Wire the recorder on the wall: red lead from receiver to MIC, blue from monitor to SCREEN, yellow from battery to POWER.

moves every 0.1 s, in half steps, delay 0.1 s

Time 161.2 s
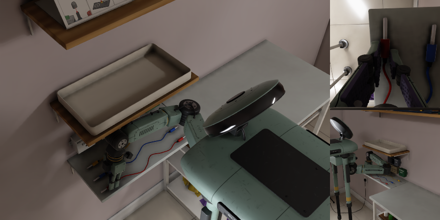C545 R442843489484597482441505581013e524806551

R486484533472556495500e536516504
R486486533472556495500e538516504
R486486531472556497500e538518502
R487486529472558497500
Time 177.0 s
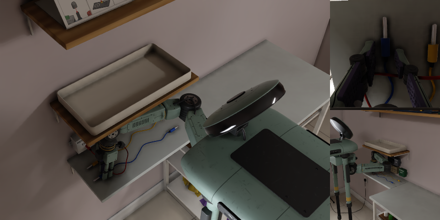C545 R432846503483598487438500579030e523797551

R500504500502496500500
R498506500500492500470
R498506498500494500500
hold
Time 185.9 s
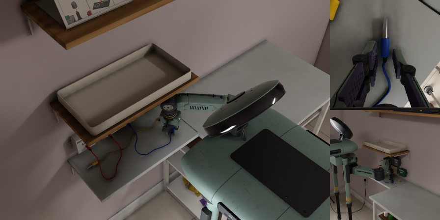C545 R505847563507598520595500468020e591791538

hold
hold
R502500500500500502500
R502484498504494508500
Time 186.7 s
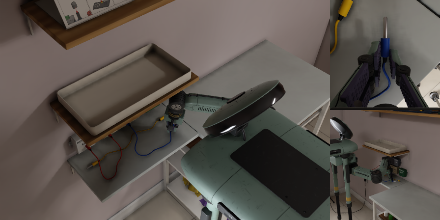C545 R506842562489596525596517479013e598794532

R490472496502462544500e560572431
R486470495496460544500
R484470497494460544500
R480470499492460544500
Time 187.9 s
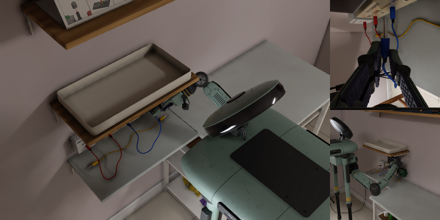C545 R484810562419546463537588529013e591827531

R465482524496490506500
R483496515
R494500506500500500500
hold
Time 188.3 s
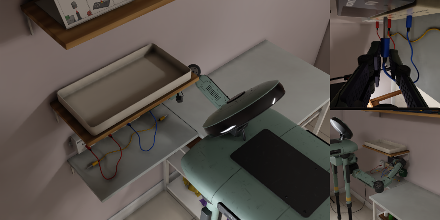C545 R479808565420543458533590529013e586825536

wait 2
R500500500
R494500506500498500500
R489500511502496502500
R487500515
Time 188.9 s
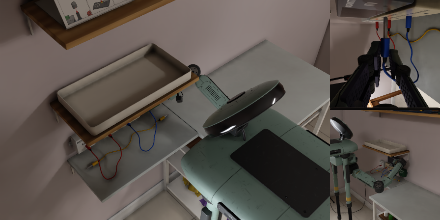C545 R479808566420543458533590529013e585825536

R489500515
R487500513
R485502515502500502500
R485502517502502502500
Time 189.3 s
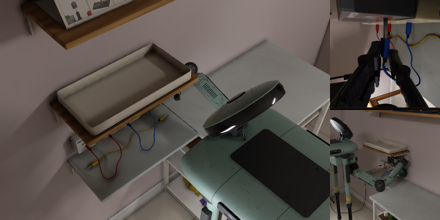C545 R476808568420543457532590530013e582824538

R483502517
R483502519
R483502519502502500500
R479502523502504500500e488488509
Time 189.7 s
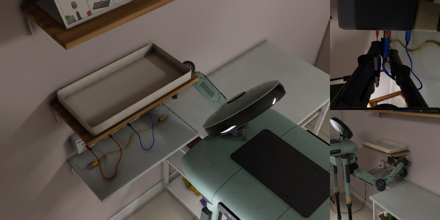C545 R473808572420542457531590531013e578823541

R477504525e488488509
R481504521e490490507
R483506517500506502500
R483506517
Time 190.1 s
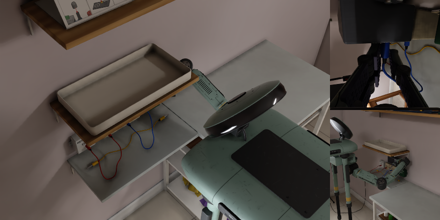C545 R472808574421543456531590531013e576821542

hold
hold
R494502508502506500500
R502500500500502500512
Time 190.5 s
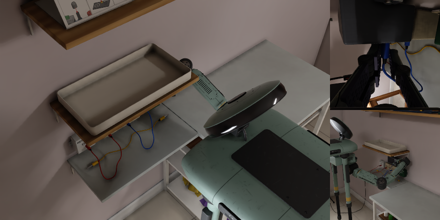C545 R472808574421543456531590531012e576821542

R502500498
hold
hold
R506498498
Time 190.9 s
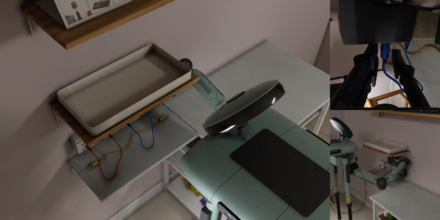C545 R472808574421543456531590531024e576821542

R528492491498502500500
R553488483498502498500
R570502471504488492500e537496482
R572524470513470487500e522482493
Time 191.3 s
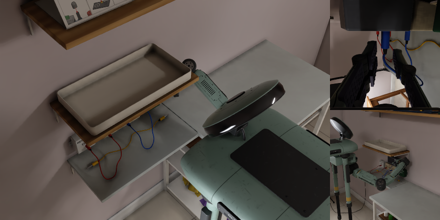C545 R477807572421543457532590530024e581822540

R563550481523460479500
R558570497531460476500
R546574506541464480500
R537568512549468486500e518478495
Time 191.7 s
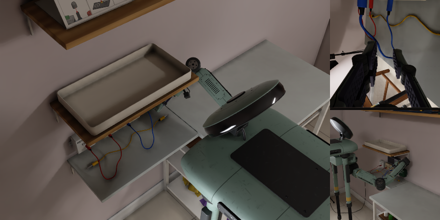C545 R491816568438559448534580550025e583818539

R527558515552468495500e526468493
R517548519548466500500e518476495
R509542524544460502500
R503536526540456500500
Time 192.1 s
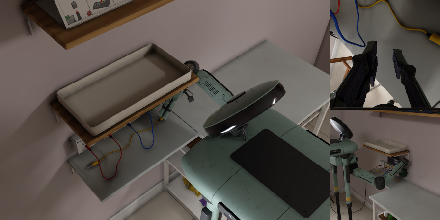C545 R497828571452578459521555580024e587814538

R501534528538454500500e489468513
R501532528536452500500e493462512
R501528528534450500500e487476511
R497526526534450500500e481494511
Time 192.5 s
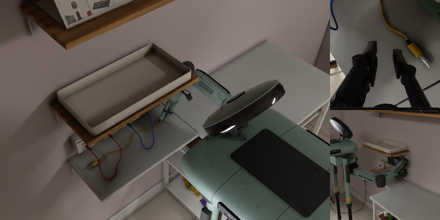C545 R497835577464587468492531595024e585810541

R495524526534452498500e481492511
R495520526534452498500e486488509
R495516524534450494500
R495510520533454490500
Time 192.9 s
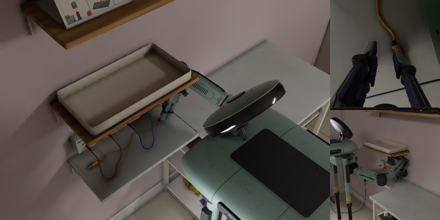C545 R496840582474594479459509591024e581808543

R493506516526464493500
R495504512520472499500
R500502508512484503500
hold
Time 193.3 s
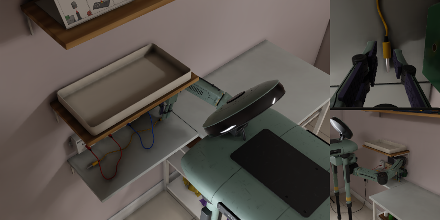C545 R495842586482598491435495576024e579806544

hold
hold
R500510502500494500500
R500518502500486500500
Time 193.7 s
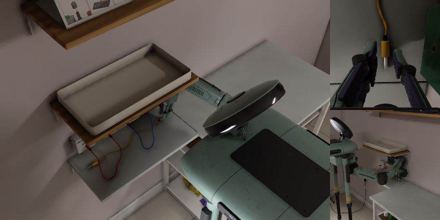C545 R495842586482598493433493574025e580806544

R500526502500488500500
R500524502500494500475
R500516502
hold
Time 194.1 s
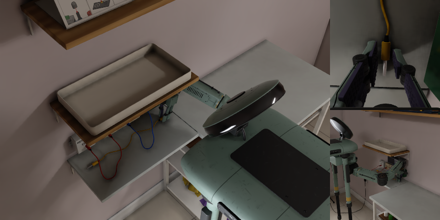C545 R495847587482598492428493569021e579809544

hold
hold
hold
R502500502
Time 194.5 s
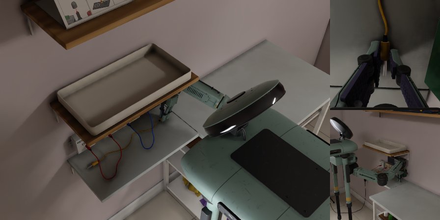C545 R495847587482598492428493569013e579809543

R523492511e514488495
R551482527e529484487
R582484540e537490482
R600492549e541492478
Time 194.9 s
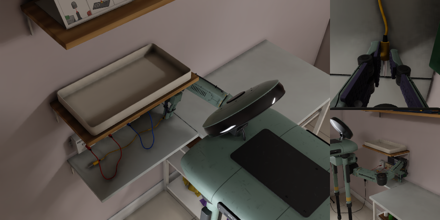C545 R504845591482598492428493569013e584807542

R609500554e539494478
R609500554e533494480
R609500554e527492483
R607500553e521490487
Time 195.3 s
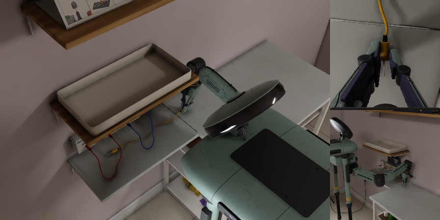C545 R524844601482598492428493569013e590806538

R609500554e514486493
R607500553e508484496
R607500553e502482500
R607500553e494482506
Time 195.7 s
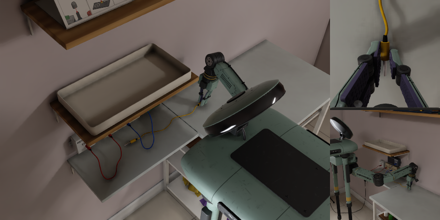C545 R547845612482598491428493569013e593803536

R605500553e483476513
R602500551e473472521
R586508542
R562516533
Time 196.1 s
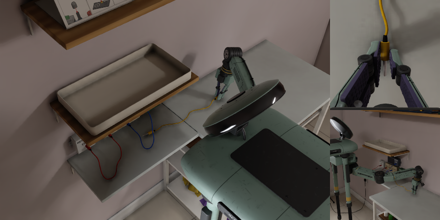C545 R569845623482598491428493569013e589799539

R533512520
hold
hold
hold
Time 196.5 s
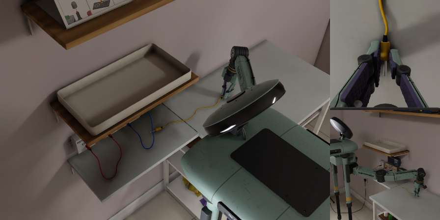C545 R575847626482598492428493569013e585797541

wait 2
R498502500
R498502502
R498500502
hold
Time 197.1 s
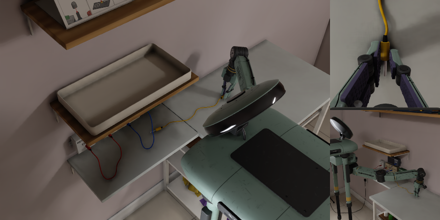C545 R575847626482598492428493569013e585798541

hold
hold
R500500500500500500510
R500500500500500500507
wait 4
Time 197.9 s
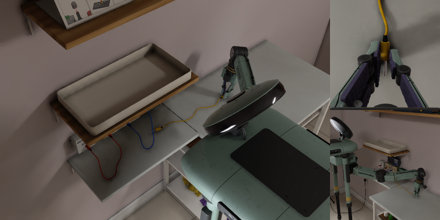C545 R575847626482598492428493569016e585797542

hold
hold
R492490494502502500510
R479472485504502500500
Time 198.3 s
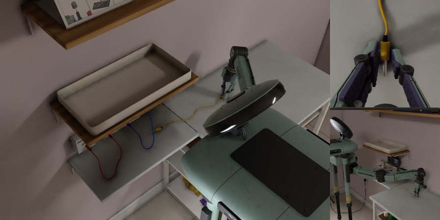C545 R574846626482598492429493570020e586798541

R457466472508502498500
R434478455510504499500e562512457
R417494442510506500500
R405498435504508500500
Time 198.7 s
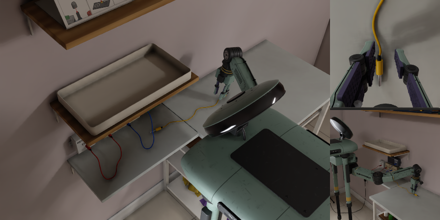C545 R564842619484599499430489571030e594799535

R399498433498508502500
R395500431494512502500e506516492
R399500431492514504500e500514498
R397500431492516504500e494512504
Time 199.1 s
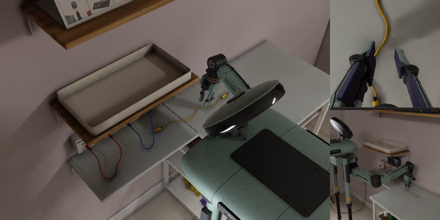C545 R544841605483599500436489576030e600804531

R399502433490514503500e485512511
R397504433486510505500e475514519
R395504433482506507500e467516524
R395504435477500511500e459520528
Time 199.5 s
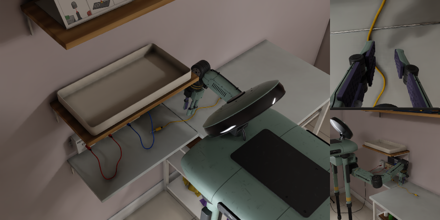C545 R523841591480598494443493582030e597806533

R397504437480496509500e457520528
R399504437488494503500e454506530
R407502441498494496500
R426500452506496490500
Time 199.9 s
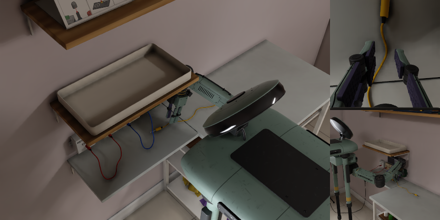C545 R502842578477596483441500581030e589809538

R451500470508498490500
R477500487506500494500
R494500498
hold
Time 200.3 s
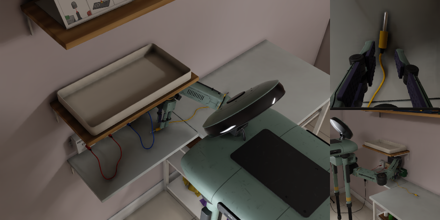C545 R493842573483598488440500580030e582807542

hold
R494506492500510500500
R491512484500520500500
R491522486500516500500
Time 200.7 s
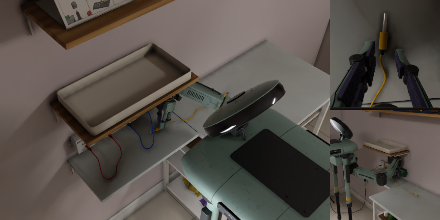C545 R493843571483598488444500583030e582807542

R496528492500510500470e504508496
R498522498
R500508500
hold
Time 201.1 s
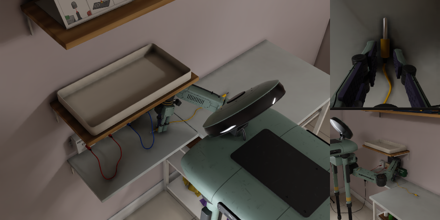C545 R492847570482598490449500586018e583809541

hold
hold
hold
hold
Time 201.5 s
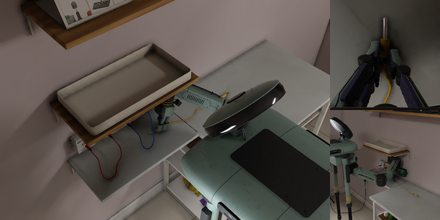C545 R492847570482598490449500586013e583809541

R500500500498500500500
R500486500490506503500
R500472498482514507500
R500470496469526512500
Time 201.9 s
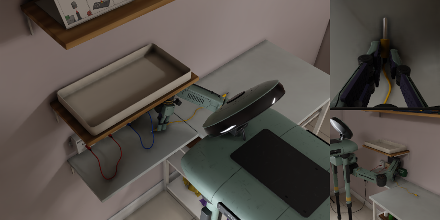C545 R492845570480597486452503588013e583809542

R498480494461534516500
R495484490459540510500
R489482485462544502500e500510498
R483480481464546494500e498496502
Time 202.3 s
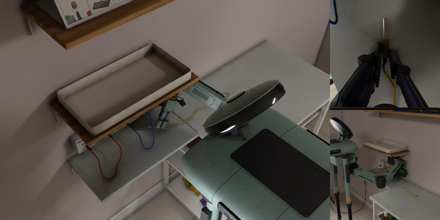C545 R491840568466588467478527594013e584813540

R481484483464548490500e498494502
R481486483465548488500e498496502
R483488483465548486500e504498498
R481486481467548486500e504498498
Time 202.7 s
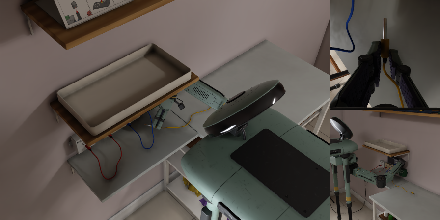C545 R487838564460582459508548587013e583812541

R477484481471550489500e510498495
R475484479476552495500e523508485
R475482479480556503500e537518474
R473484487482554509500e540522470
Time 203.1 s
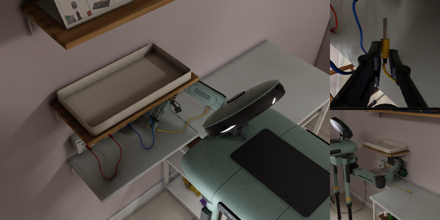C545 R482834560447576461544563564013e588813538

R472488497483546513500e531524474
R471494511487530511500
R473498521494518508500
R481498517
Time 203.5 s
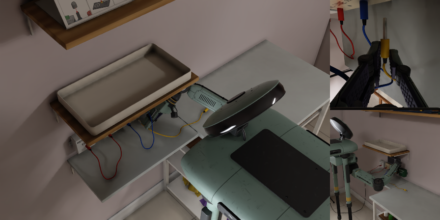C545 R476832561434568469552572546013e590817535

hold
hold
hold
hold
hold
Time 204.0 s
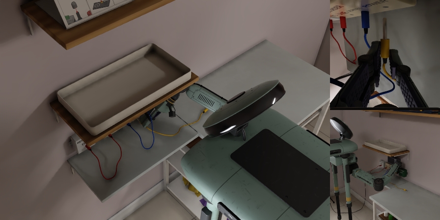C545 R475832562433568470552572546013e590817536

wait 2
R496500506498502498500
R489500513
R487500515
R487500513502500502500
R487500515504498504500
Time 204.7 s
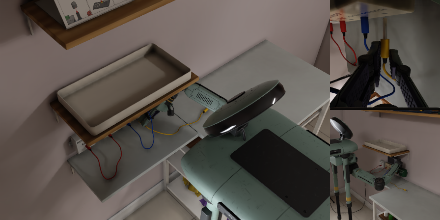C545 R473832564434568469553572545013e588816537

R487502517506498504500
R485502519
R485502517504500502500
R485500519502502502500e488492509
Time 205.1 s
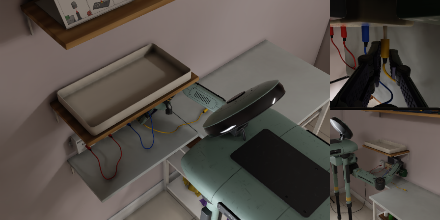C545 R471832567433568470551572547013e585817539

R483500521
R481500525502504502500
R479502529
R483502523
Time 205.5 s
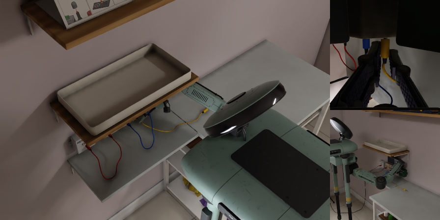C545 R468832570433567470551572547012e582816541

R485502521504506502500
hold
hold
R494502510502504502500
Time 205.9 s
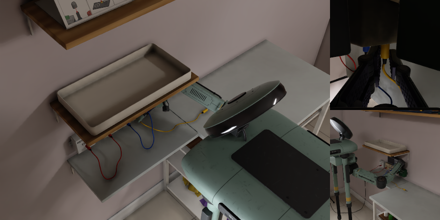C545 R468832571433568469551572548012e580816542

R500500500500502500512
R502500498
hold
hold
